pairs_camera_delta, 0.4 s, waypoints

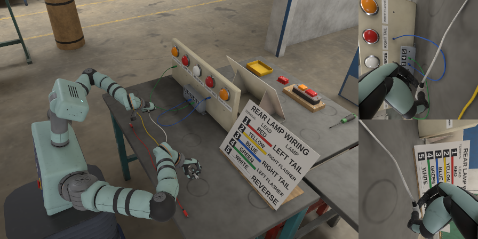R 76 251 1253, 39 90 21, 77 -44 45, 2, tips 15 27 90, 15 48 92, 5 37 53. L -170 -48 1608, -13 26 96, -96 19 -19, 2, tips 14 -27 90, 15 -48 92, 5 -37 54. Base. Camera 1089, -1 -76 -65

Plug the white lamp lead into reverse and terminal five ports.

R: position x=-11 y=-42 z=+14 rotation rx=+1.8 ry=-19.9 rz=-17.3 grip=-2 thumb thumb_x=+1 thumb_y=+9 thumb_z=-4 index index_x=+2 index_y=-8 index_z=-4 middle middle_x=+0 middle_y=+0 middle_z=+0 | L: position x=+22 y=+1 z=-36 rotation rx=+0.4 ry=+19.6 rz=+16.7 grip=-2 thumb thumb_x=+1 thumb_y=-9 thumb_z=-4 index index_x=+2 index_y=+9 index_z=-4 middle middle_x=+0 middle_y=-1 middle_z=-1 | base forward=+0 left=+0 turn_left=+0.0
